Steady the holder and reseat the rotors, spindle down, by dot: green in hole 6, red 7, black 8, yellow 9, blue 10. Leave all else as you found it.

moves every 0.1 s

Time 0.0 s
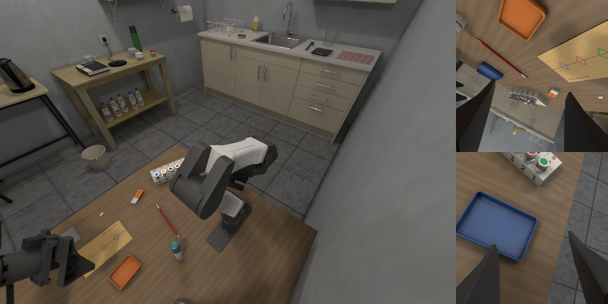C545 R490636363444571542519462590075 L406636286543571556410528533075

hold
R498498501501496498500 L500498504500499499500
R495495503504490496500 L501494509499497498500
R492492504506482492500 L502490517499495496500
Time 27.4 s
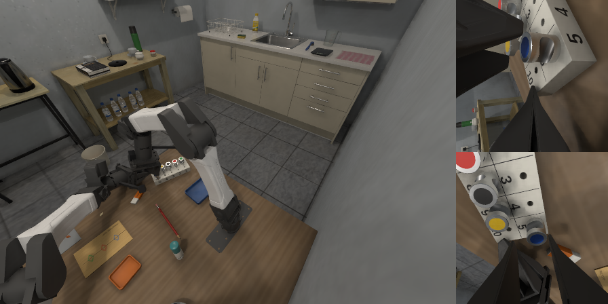C545 R425650370475596490545503411035 L417655378544538582479593469000

R499510498
R500506501
R500503501
hold
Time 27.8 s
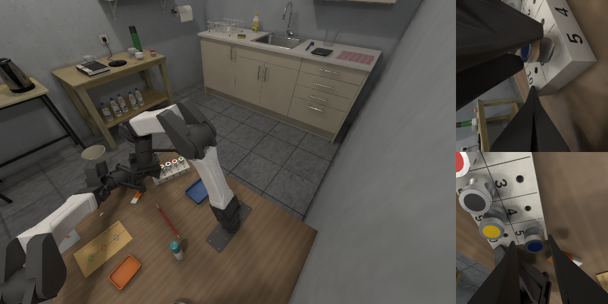C545 R425652370475596490545503411035 L417655378544538582479593469000

hold
R501501500500500499492
R502501499500500499485
hold
R501500500501501500500
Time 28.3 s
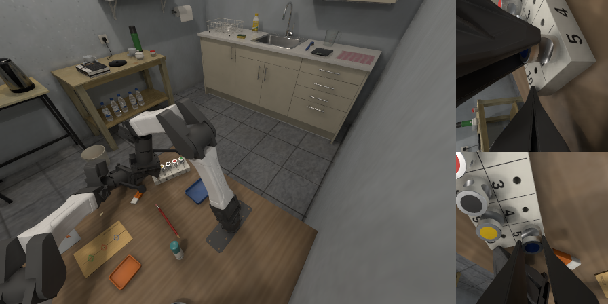C545 R425652369475596490546502411021 L417655378544538582479593469000

R501496500
R501491500
R501484500
R501480501501500500500
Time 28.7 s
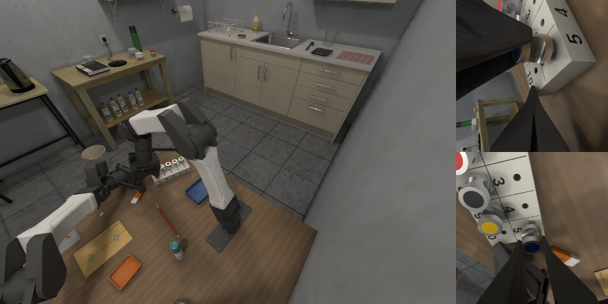C545 R425650369475596490545503411021 L417655378544538582479593469000

R501481503504500506500
R499485506508500512490
R495489508511500516490
R490493510512499517490
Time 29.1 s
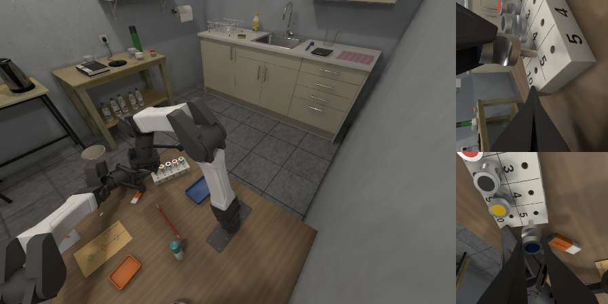C545 R425644370466594496544512411021 L417655378544538582479593469000

R490498511510499513500
R492503511
R496506509503500503500
R499506506
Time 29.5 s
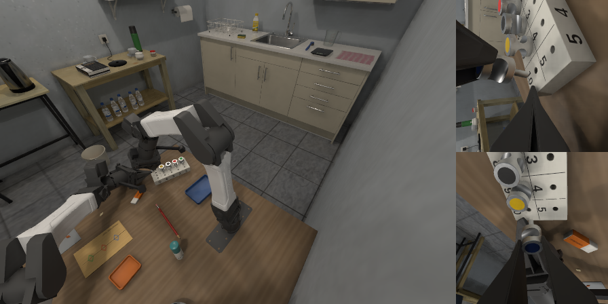C545 R422645374453588505542527413021 L417655378544538582479593469000

R500505504
hold
hold
hold
R501502503
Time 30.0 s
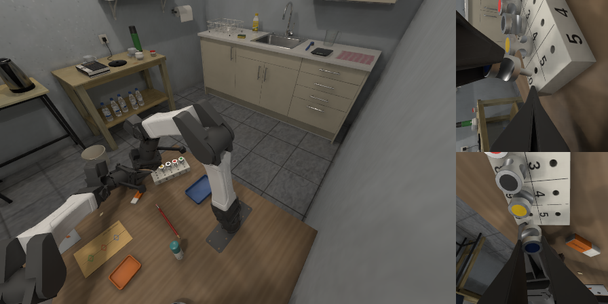C545 R422646374453588505542527413021 L417655378544538582479593469000

R502504504500501501500
R501505503
R500504502
R501503500
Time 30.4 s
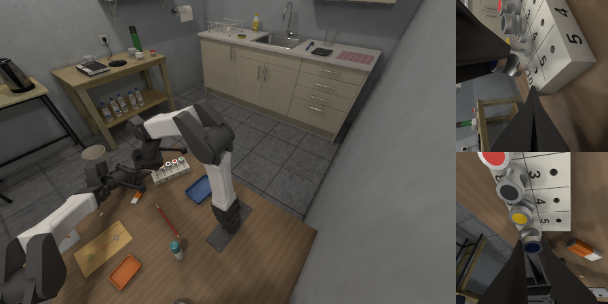C545 R423647375453588506541527413021 L417655378544538582479593469000

R502502498500500499500
R501502499496500493500
R499503501492500487500
R497504503489500483500
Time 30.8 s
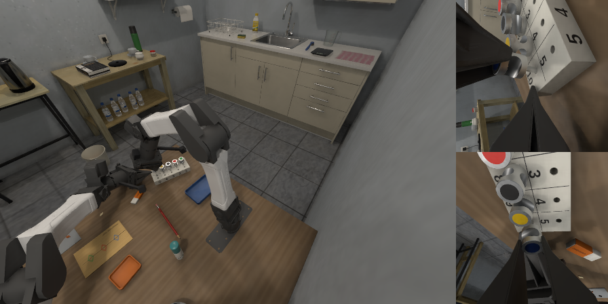C545 R422648375458591502543521412021 L417655378544538582479593469000

R497505503488500483500
R498504502492500488500
R500502500496500493500
hold
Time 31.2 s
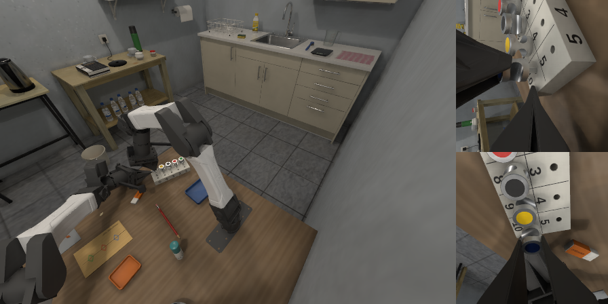C545 R421649376473596492545505411021 L417655378544538582479593469000

hold
R501505500
R500510501500500498500
R500511501
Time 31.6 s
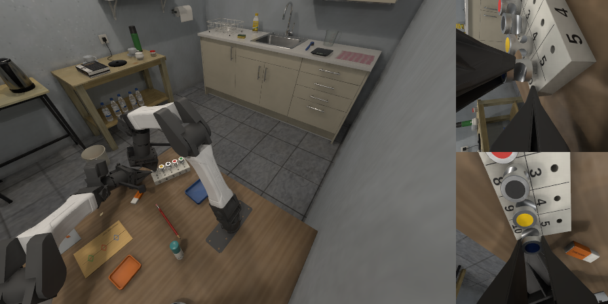C545 R421651376474596491545504411021 L417655378544538582479593469000

R500509501500500499514
hold
hold
hold
R501500501
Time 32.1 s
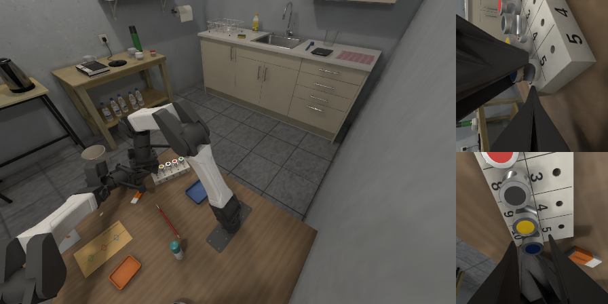C545 R421653376475596491545503411035 L417655378544538582479593469000

R501491501
R502480501
R504472501
R508470500501500499540 L499511495
